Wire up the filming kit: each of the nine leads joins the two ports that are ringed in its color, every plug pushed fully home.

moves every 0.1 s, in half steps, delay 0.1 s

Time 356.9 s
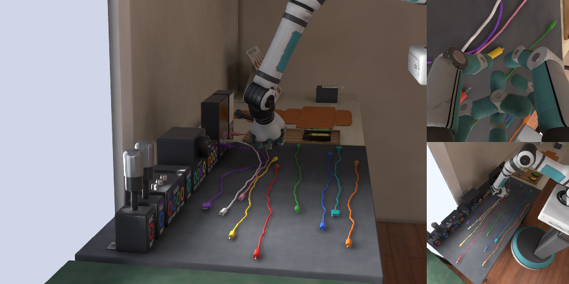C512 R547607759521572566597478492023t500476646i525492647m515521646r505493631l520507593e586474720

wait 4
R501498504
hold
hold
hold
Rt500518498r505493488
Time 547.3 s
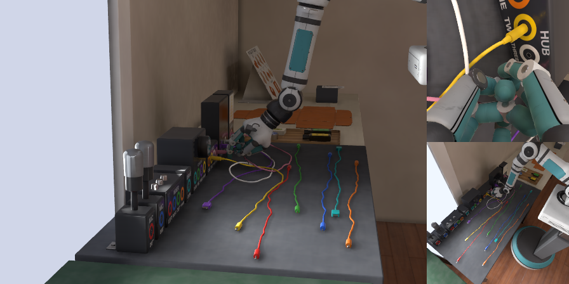C512 R517614747434574512495479598019t500515623i511499645m510514647r516488601l523508578e588470735

R520462498500506500500t500513478
R522462496500518500500
R519474492500530498500
R517484491500536498500
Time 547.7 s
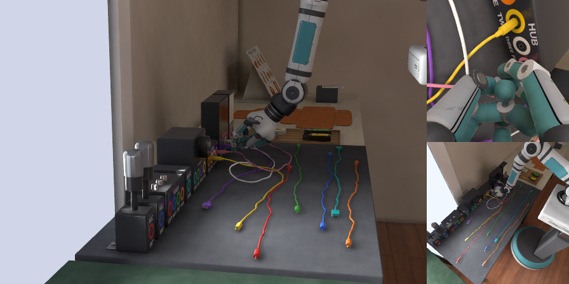C512 R521607746436574521508479598019t500516623i511499645m510514647r516488601l523508578e591463731

R515490493500538498500
R515494495500538498500
R513492495498538498500
R511490496498538498500
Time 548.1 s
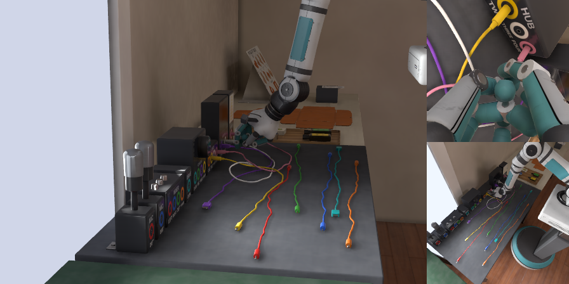C512 R524606745444575535531480593019t500516622i511499645m510514647r516488601l523508578e591462724

R509490496500538498500t500512479
R509492496500538498500
R512494498500538498500t500512477
R512492498500534498500
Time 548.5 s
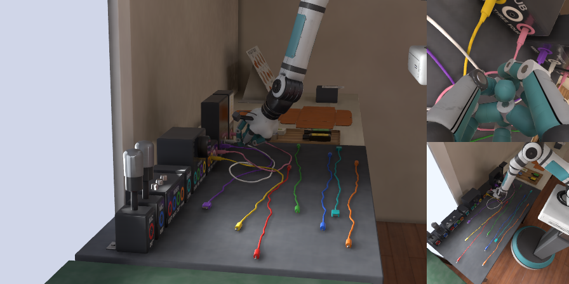C512 R526604744457576548555480581019t500516623i511499645m510514647r516488601l523508578e591462718

R510492498498530500500
R508496499498522500500
R506498501500514500500
R504498501500508500500
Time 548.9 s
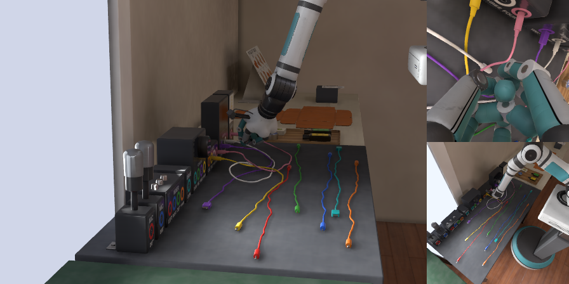C512 R528603744468577556570480568019t500515622i511499645m510514647r516488600l523508578e591463714

hold
hold
hold
Rt500484518i509495501m506507500r493499512
Rt500479515r493500513
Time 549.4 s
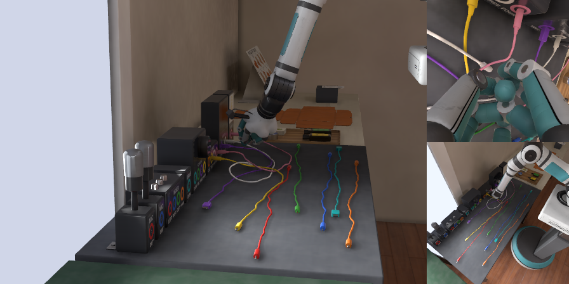C512 R528603744468577556571480567019t500515622i511499645m510514647r516488600l523508578e591463714

Rt500482510i509495500r493501512
Rt500483505i509496501r496502510
Rt500484504r498502508
Rt500488503r499502507
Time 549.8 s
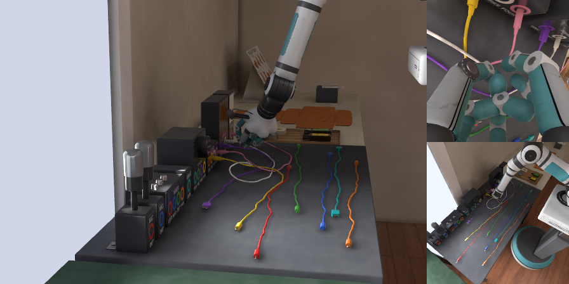C512 R528603744468577556571480567016t500491638i522493646m515521647r508489619l521507591e591463714

Rr499502507
Rt500499500r499502507
Rt500498502r498502507
Rt500493506
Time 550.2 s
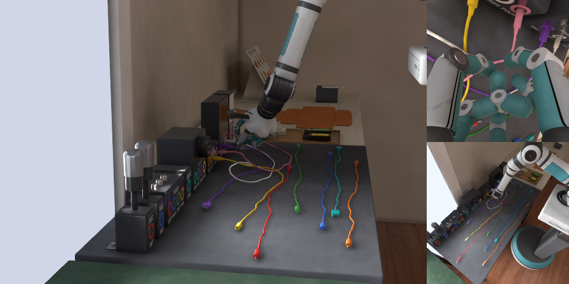C512 R528603744468577556571480567020t500483640i525492647m515521647r506492628l520507593e591463714

Rt500493506
Rr499501501
Rt500507501r503496491
Rt500522494r507491486
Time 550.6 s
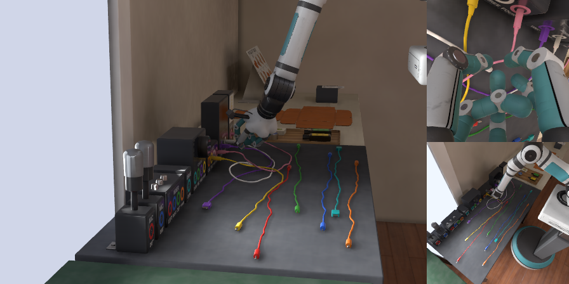C512 R528603744468577556571480567023t500476647i525492647m515521647r505493631l520507593e591463714

Rt500531482r507491485
Rt500533471r505493486
Rt500529469r502495488
Rt500524472r500494489
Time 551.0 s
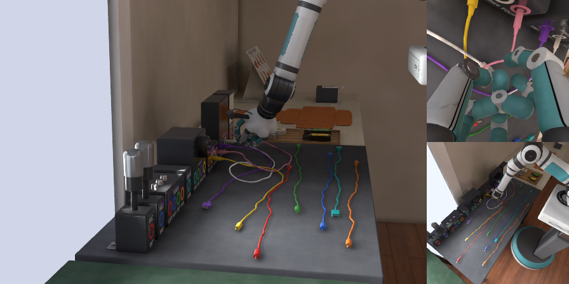C512 R528603744468577556571480567014t500501635i525492647m515521647r513488618l521507590e591463714

Rt500522469r499494488
Rt500520470r499494488
Rt500519473r499494487
Rr499493487
Rr499493486
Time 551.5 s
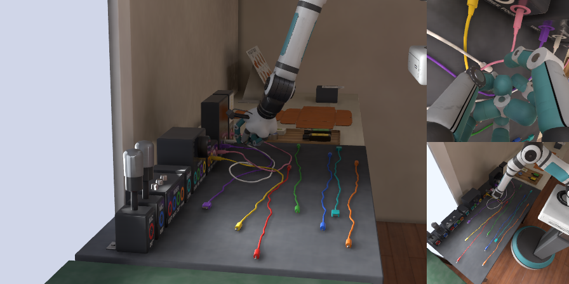C512 R528603744468577556571480567019t500510629i525492647m515521647r513490610l522508586e591463714

Rt500518473r499493486
Rt500518472r499493486
Rt500517471r499492485
R502498500498504500500r499492485
R499498496496508501500t500517475r499493485
R497500493494512503500t500517475
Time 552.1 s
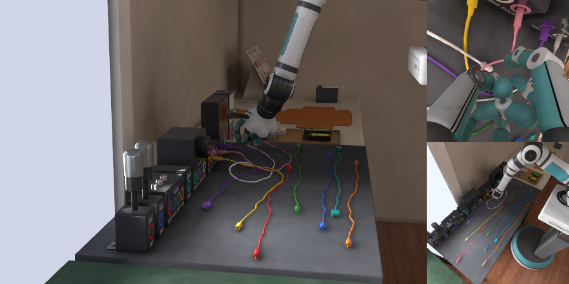C512 R528603744469577556573481566020t500511627i525492647m515521647r513490607l522508584e591463714

R496504489491518506500
R493504483489524508500
R490504481487528509500t500516473
R488504480486530511500t500516472
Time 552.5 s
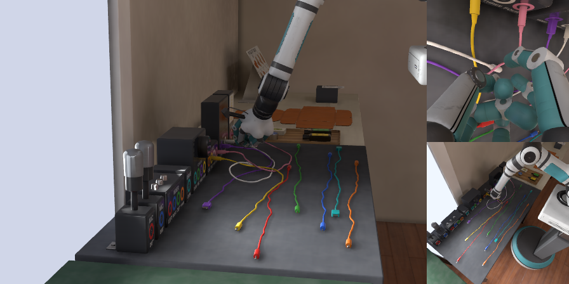C512 R526605740475580555584490553020t500512627i525492647m515521647r513491607l522509583e590465713

R490504480486532513500
R490506481488532512500t500516475
R490506481488530512500
R490504480490530514500
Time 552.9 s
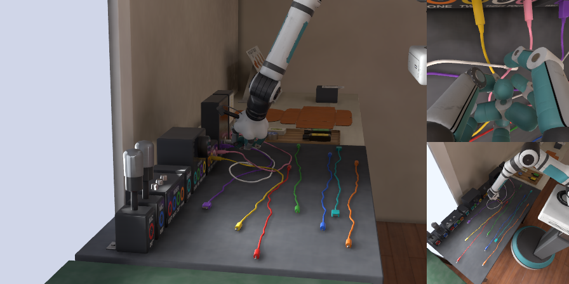C512 R523606736480583552594501535020t500512627i525492647m515521647r513490606l522508582e589467711

R490504480490530514500
R490506480491530516500t500516473
R490506481491530516500
R491508483493528516500
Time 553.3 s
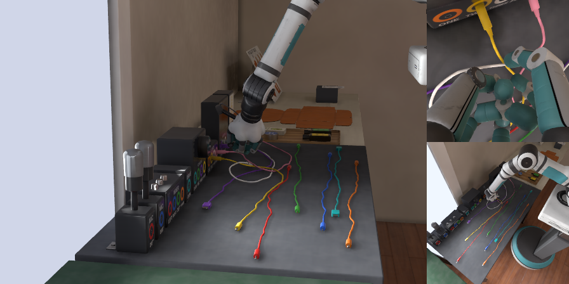C512 R521608730483584551598515509020t500512626i525492647m515521647r514490606l522508582e588470709

R489510486497526515500t500516476
R490516490498520511500
R491522496497512507500t500516475
R492524501
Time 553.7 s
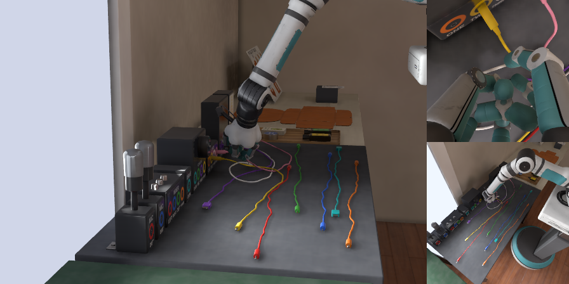C512 R518611728483584552597522495020t500512627i525492647m515521647r514490606l522508582e587474707

R493522505t500516474
R496512503t500516473
R500502502
Rt500516476
